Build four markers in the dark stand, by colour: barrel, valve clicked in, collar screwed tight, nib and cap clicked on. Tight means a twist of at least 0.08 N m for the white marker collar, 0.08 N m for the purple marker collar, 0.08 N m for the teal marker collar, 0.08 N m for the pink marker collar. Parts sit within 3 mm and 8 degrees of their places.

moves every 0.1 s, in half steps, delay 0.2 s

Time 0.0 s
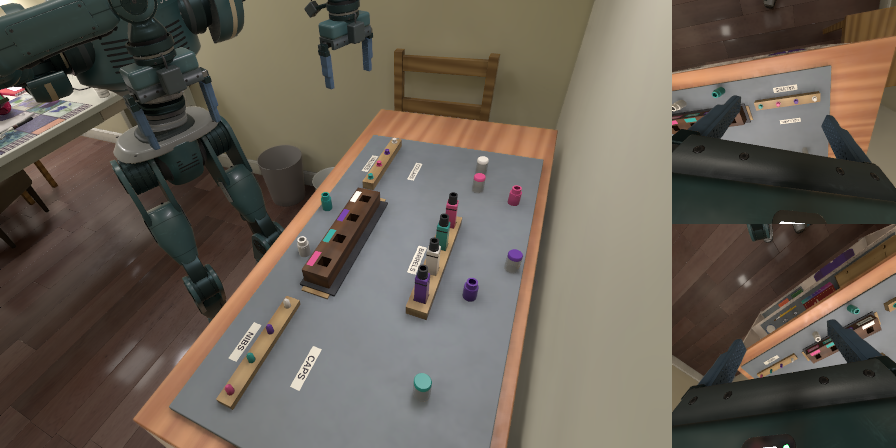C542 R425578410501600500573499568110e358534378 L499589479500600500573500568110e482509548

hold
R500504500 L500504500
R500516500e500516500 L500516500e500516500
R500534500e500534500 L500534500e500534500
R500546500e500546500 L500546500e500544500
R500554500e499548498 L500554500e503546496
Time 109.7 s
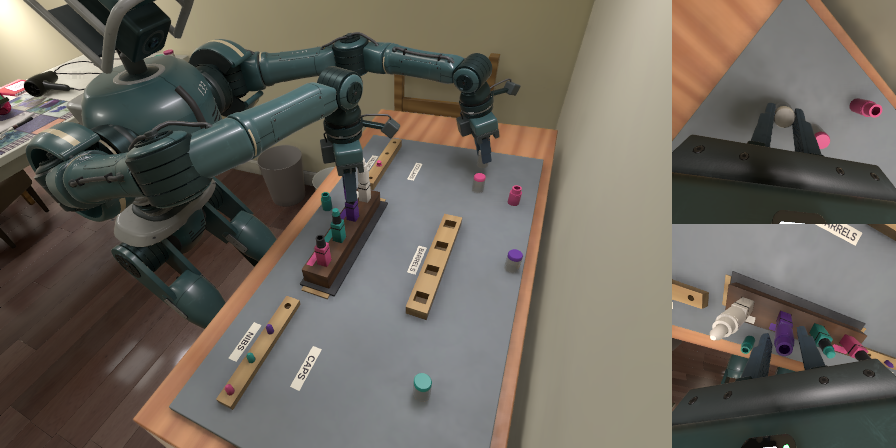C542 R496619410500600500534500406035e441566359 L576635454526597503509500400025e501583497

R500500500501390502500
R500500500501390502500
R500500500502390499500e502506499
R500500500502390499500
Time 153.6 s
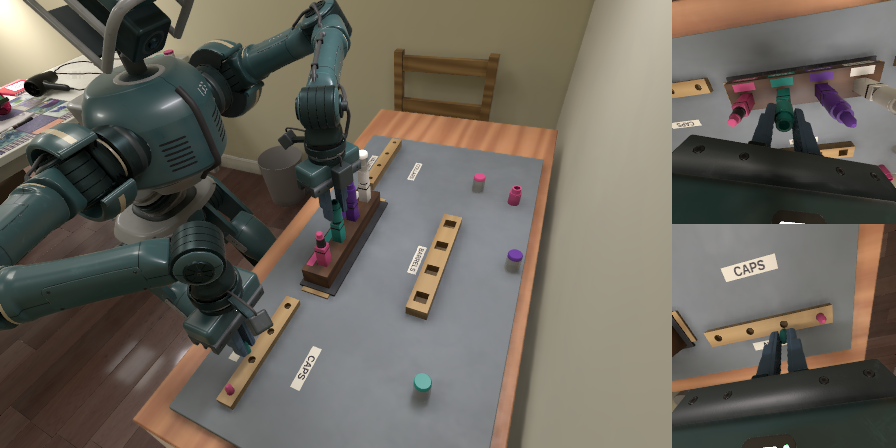C542 R452632333500600500458500409009e379575316 L489619394500600500584500554024e490559469

L500506500501610502500e507520501
L501506502501610502500
L500506500500612500500e507518501
L500506500500610500500
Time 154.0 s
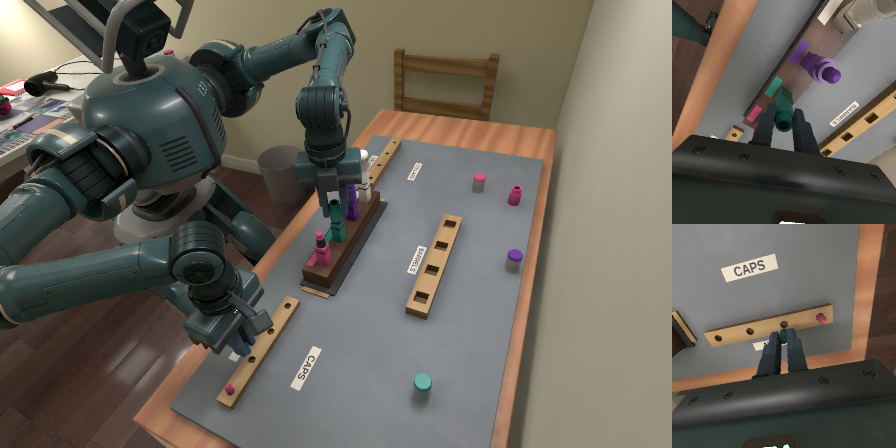C542 R452633333500600500458500409009e379575316 L489620394500600500597500478024e492563469

L500506500501608502500e504514500
L501506502501608502500
L501506502500608500500
L501506502500610500500e505516502
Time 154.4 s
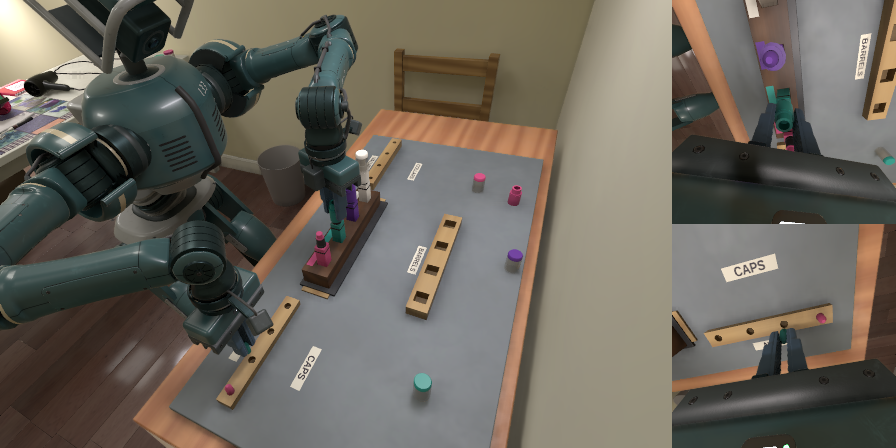C542 R452633333500600500458500409009e379575316 L489620394500600500553500415024e493566469

L500506500501610502500
L500506500501610502500
L500506500500610500500e503512496
L500506500500610500500
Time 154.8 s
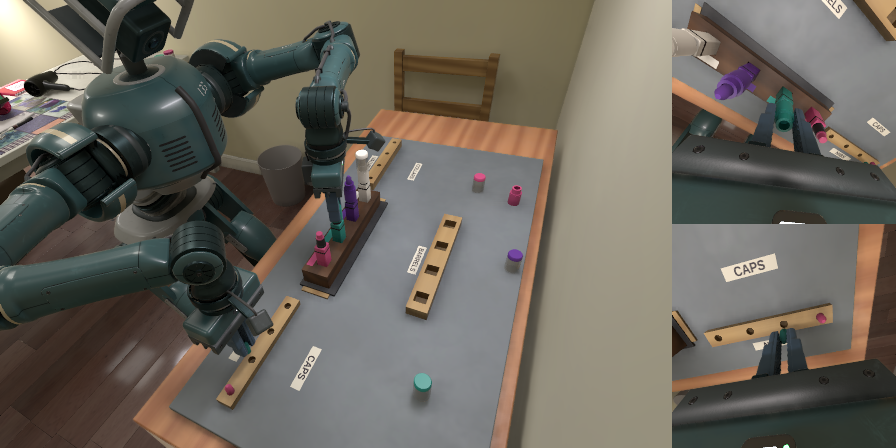C542 R452633334500600500458500409009e379575316 L489620394500600500477500403024e494569469

L500504500500610500500
L500504500501602502500e502510499
L501504502500566500500
hold
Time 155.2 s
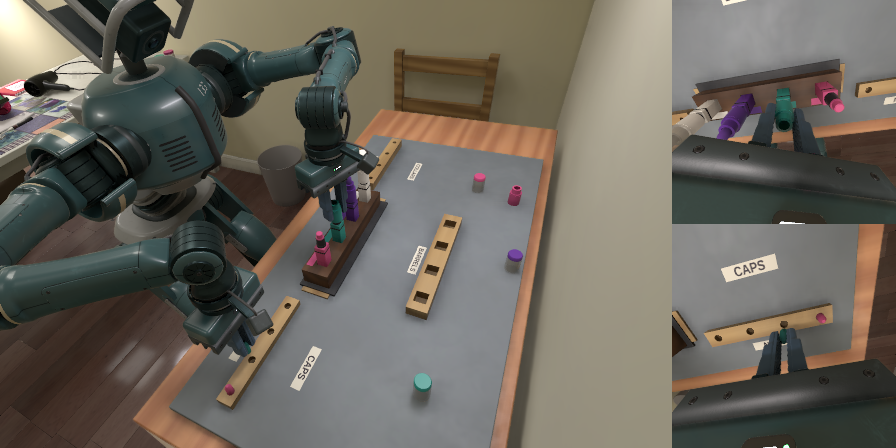C542 R453632334500600500458500409009e379575316 L489620394500600500416500446024e494571469

hold
hold
L500504500503500501511
hold
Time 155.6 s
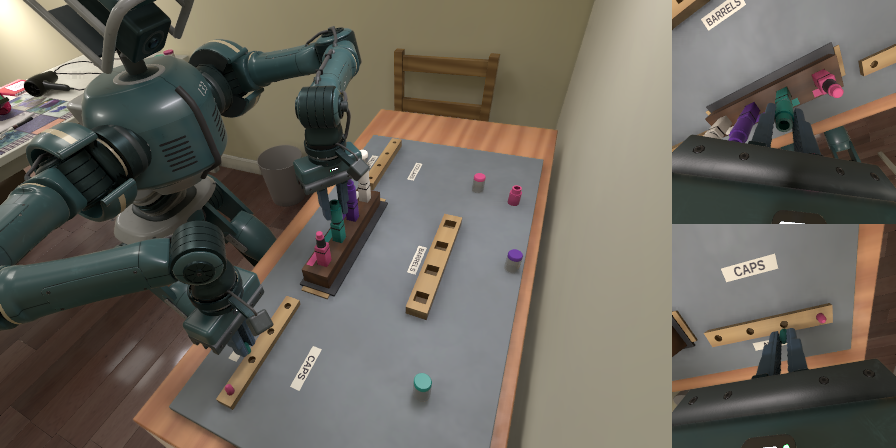C542 R452633333500600500458500409009e379575316 L489620394500600500410500456024e494571469

hold
hold
L500500500499476498500
L500500500499434498500
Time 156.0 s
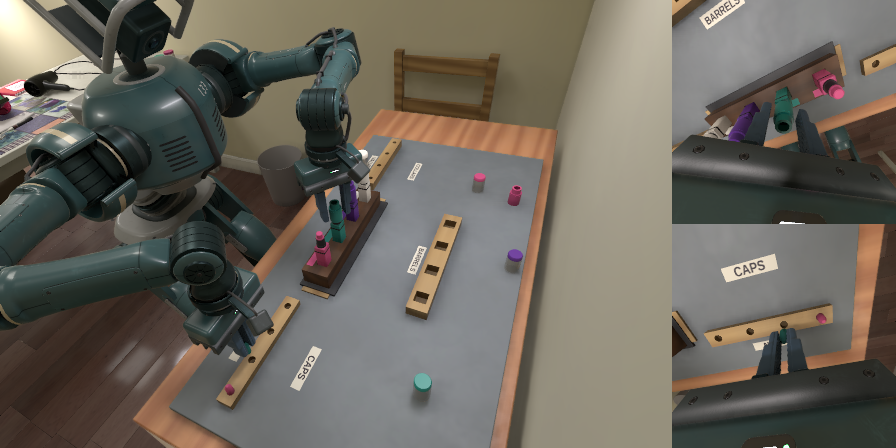C542 R452633334500600500458500409009e379575316 L489620394500600501410500456035e494571469

L500498500500402500500e497488499
L500498500500392500500
L500500500499388498500
L500500500500390500500e496486502
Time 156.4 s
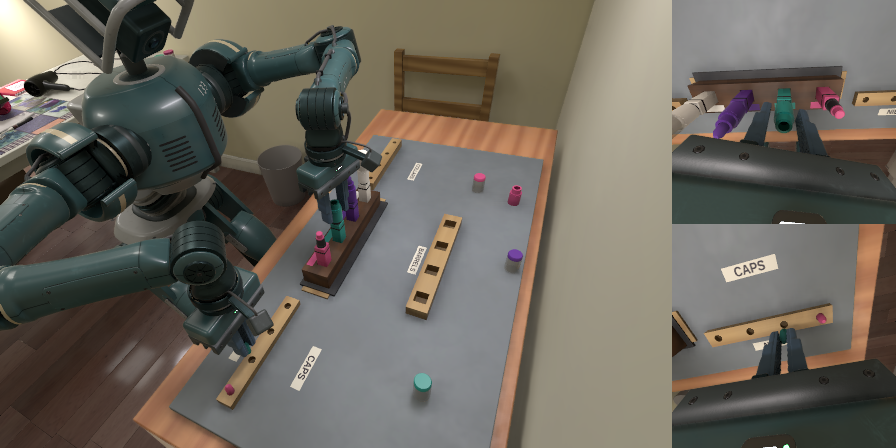C542 R453632333500600500458500409009e379575316 L489620394500600500452500412035e494570469

L502500499500390500500
L499500498500388500500
L500500500502390499500e496486500
L500500500502390499500
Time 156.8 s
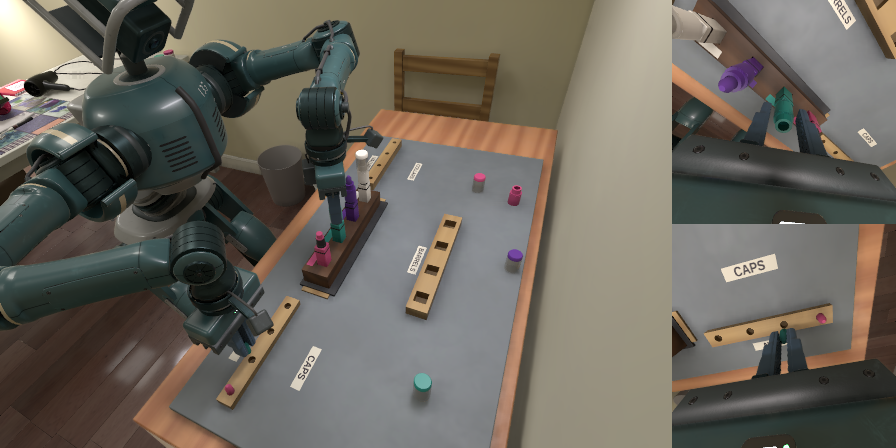C542 R452633333500600500458500409009e379575316 L489620394500600500530500405035e493567469

L500500500499388498500e495482498
L500502500499388498500
L501498502500390500500e494482501
L500500500500390500500
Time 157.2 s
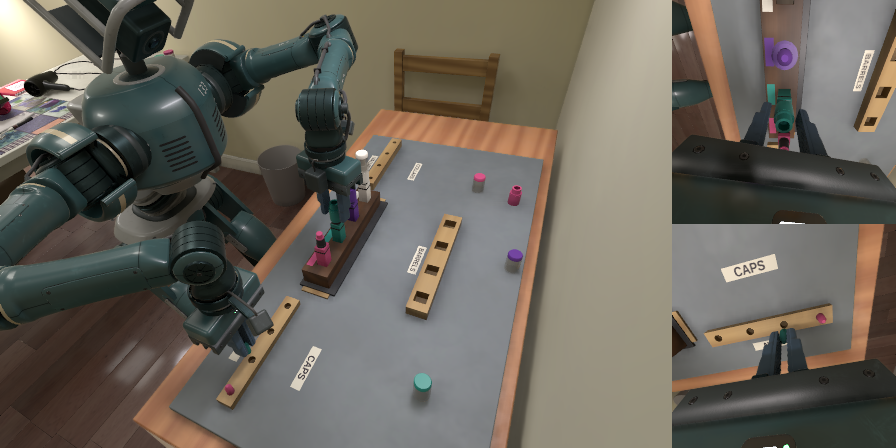C542 R453633333500600500458500409009e379575316 L489620394501600500585500448035e492565469

L500500500500390500500e493480499
L500500500500388500500
L500500500500390500500
L500500500500390500500e490480498
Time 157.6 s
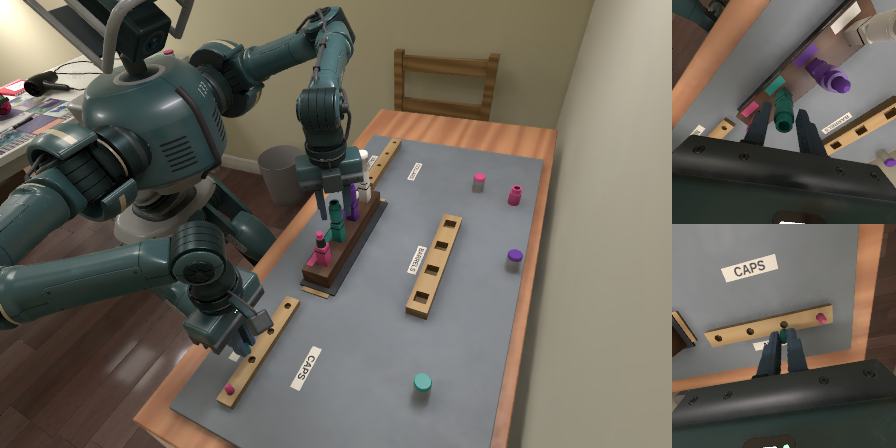C542 R453632333500600500458500409009e379575316 L489620394500600500594500535035e491560469

L500500500500388500500
L500500500501388497500
L500500500502412499500e490482498
L500500500500456500500
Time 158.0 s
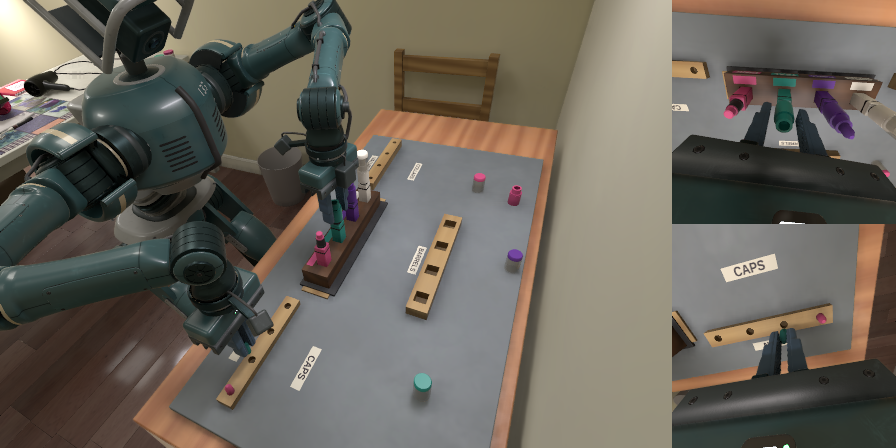C542 R452633334500600500458500409009e379575316 L489620394500600500539499592035e489556468

L500500500
hold
L500500500500502500478
hold
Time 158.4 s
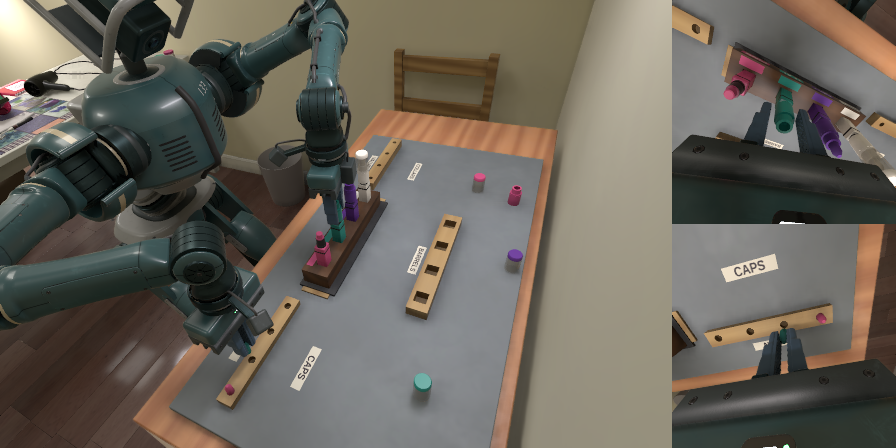C542 R453633333500600500458500409009e379575316 L489620394500600500521500598035e488555468

hold
hold
hold
hold
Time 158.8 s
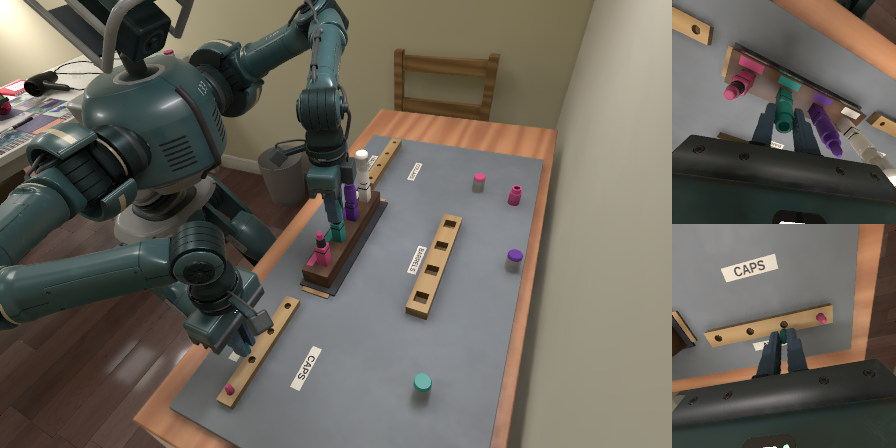C542 R452633333500600500458500409009e379575316 L489620394500600500521500598023e488555468

L500500500500522500500
L500500500500564500500
L500500500500594500500e510518502
L500500500501604502500
L500500500501604502500e507516501
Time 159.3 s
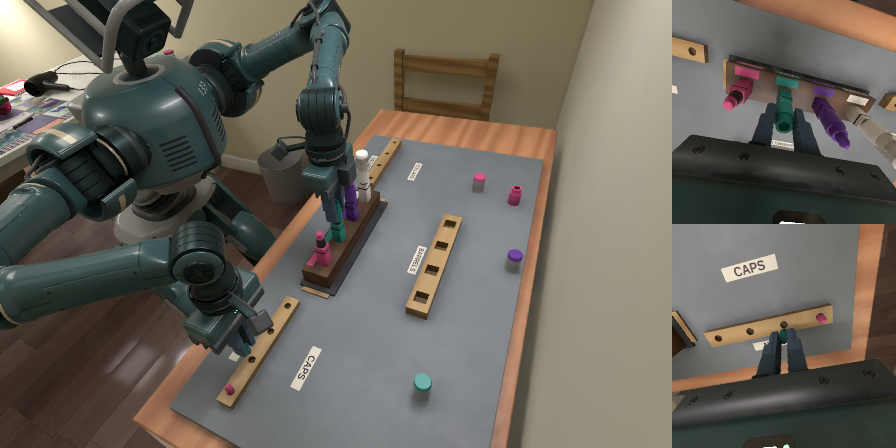C542 R453633333500600500458500409009e379575316 L489620394500600500557500582023e489557469

L500500500500604500500
L498500501500606500500
L500500500501604502500e506518499
L500500500501604502500
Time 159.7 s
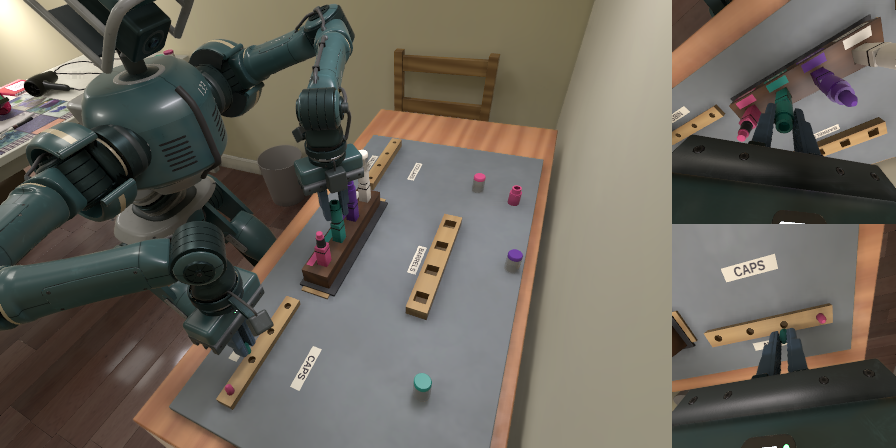C542 R452633333500600500458500409009e379575316 L489620394501600500598499519023e491561469

L498500501501604502500e504514500
L498500501500604500500
L498500501501604502500e504514500
L500500500501604502500
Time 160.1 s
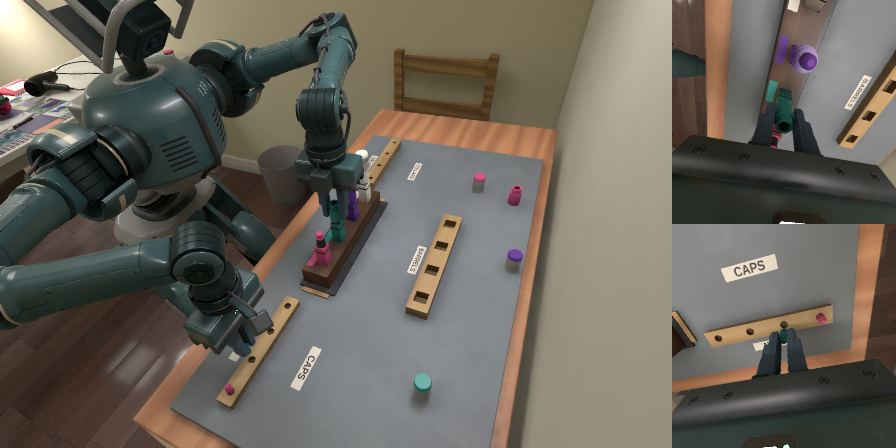C542 R453633333500600500458500409009e379575316 L489620394501600500584499446023e492565469

L500500500501606502500e504514498
L500500500501604502500
L498500501501606502500e503510501
L499500503501606502500
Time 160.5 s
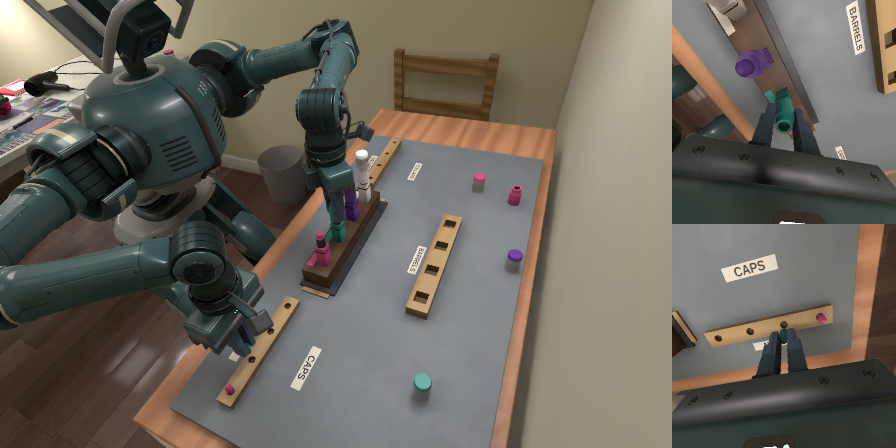C542 R453633333500600500458500409009e379575316 L489620394500600500524500403023e493568469

L499500503500604500500
L500500500501604502500e502510499
L500500500501606502500
L500502500500606500500
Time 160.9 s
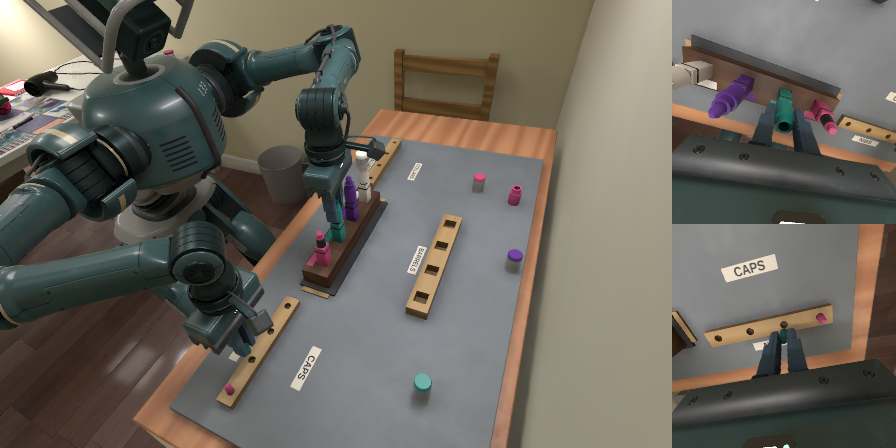C542 R453633333500600500458500409009e379575316 L489620394500600500450500414023e494570469

L500502500500606500500e501508497
L500500500501582502500
L500500500500540500500
L500500500500510500500
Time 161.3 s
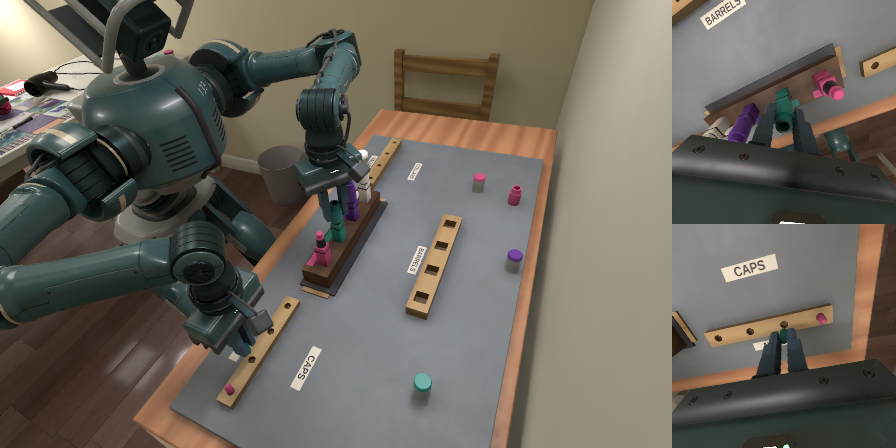C542 R452633333500600500458500409009e379575316 L489620394500600500405500468023e494572469

hold
hold
L498500501500500500511
hold
hold
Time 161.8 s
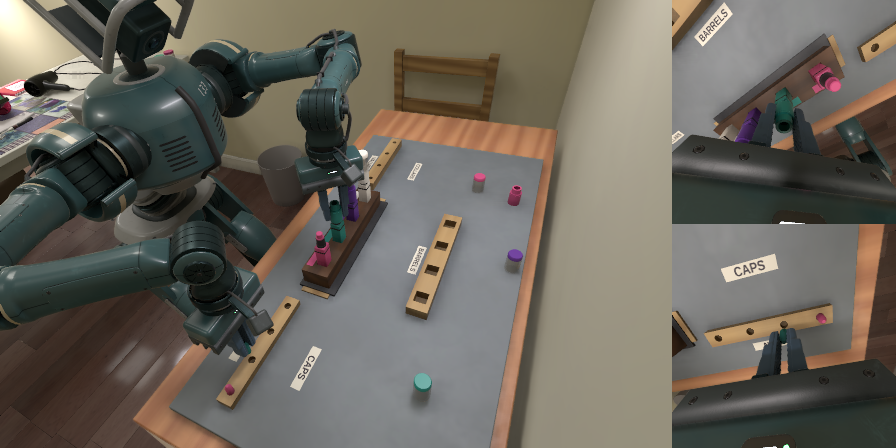C542 R453633333500600500458500409009e379575316 L489620394500600500404500472023e494572469

L500500500
hold
hold
hold
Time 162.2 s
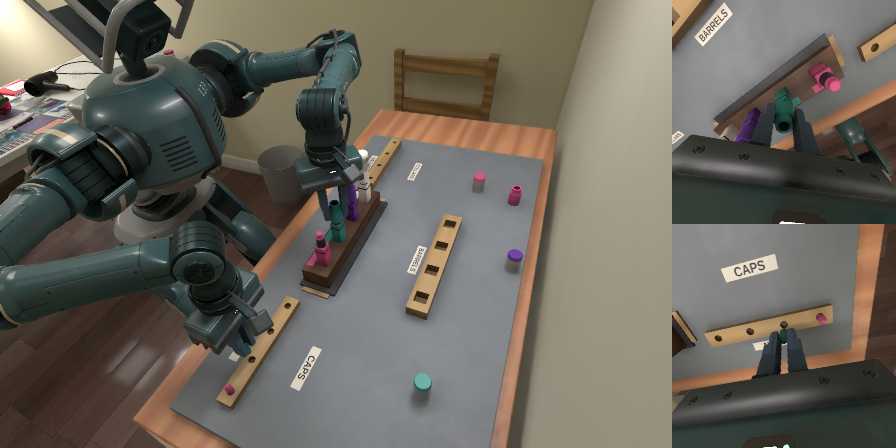C542 R453633333500600500458500409009e379575316 L489620394500600500404500472028e494572469

hold
L500500500502478499500
L500500500502436499500
L500498500500406500500e498488501
L501498502499398498500
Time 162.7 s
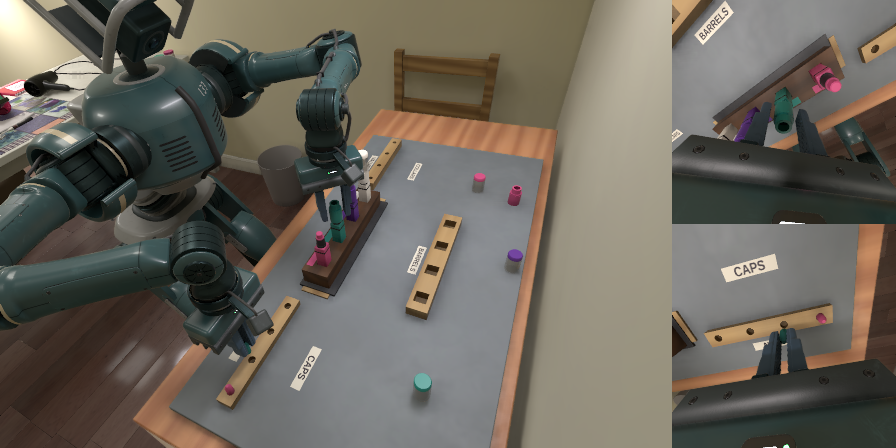C542 R453633333500600500458500409009e379575316 L489620394500600501408500460034e494572468

L501500502499396498500
L500500500500394500500e497486504
L500500500500396500500
L500500500502396499500
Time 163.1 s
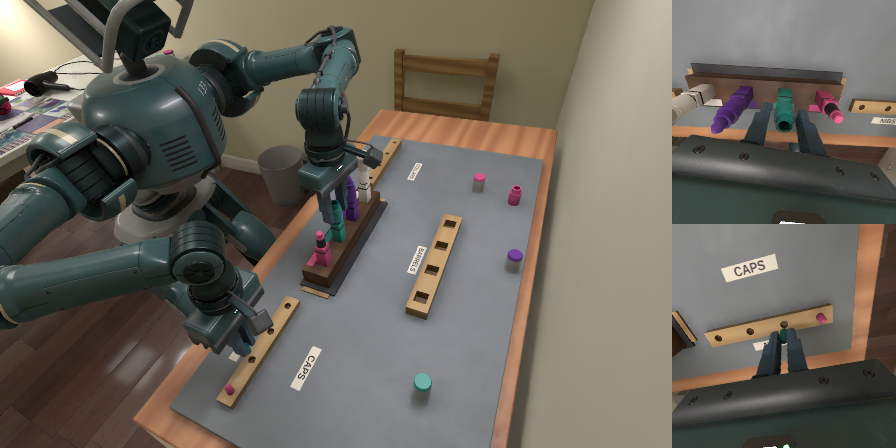C542 R453633333500600500458500409009e379575316 L489620394500600500460500408034e494569469

L499500498500396500500e496488502
L500500500500394500500
L500500500501394497500
L500500500502396499500e494482501
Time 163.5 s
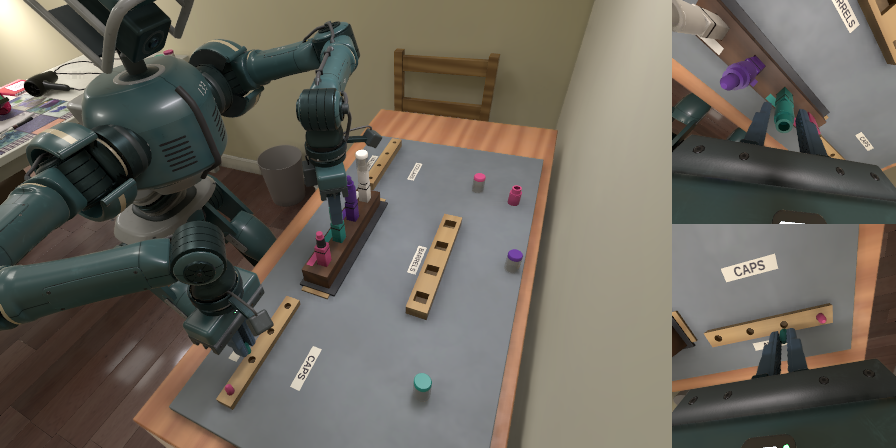C542 R453633333500600500458500409009e379575316 L489620394500600500535500406034e493567469

L500500500500396500500
L500500500499394498500
L500500500499394498500e496486500
L500500500500394500500
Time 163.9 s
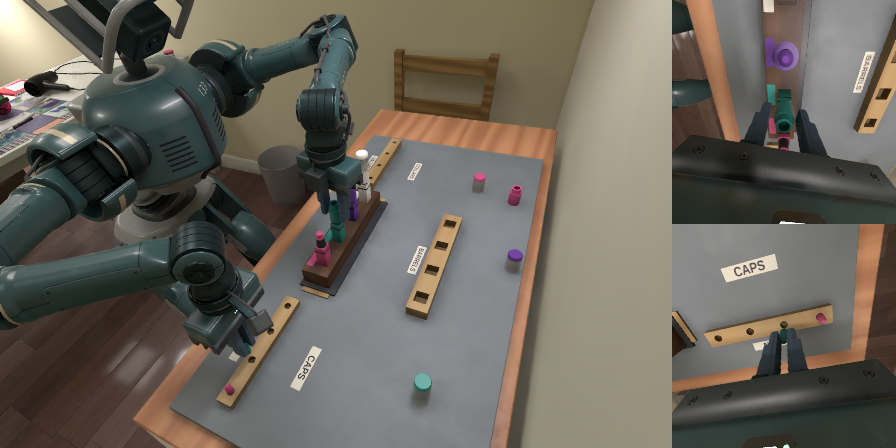C542 R452633333500600500458500409009e379575316 L489620394500600500590500456034e492564469

L500500500500394500500e493482499
L500500500500396500500
L500500500500396500500e491480500
L500500500500396500500
